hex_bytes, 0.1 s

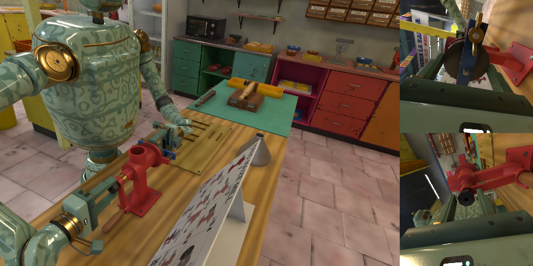R -193 471 454, 42 0 91, -4 100 2, 44. L -108 472 637, -42 -1 -91, 0 100 -1, 90. Base. Camera 622, 5 51 86, 99 -10 0

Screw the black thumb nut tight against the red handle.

8038067FE8037FF80AF7C800800800800800800466800800800
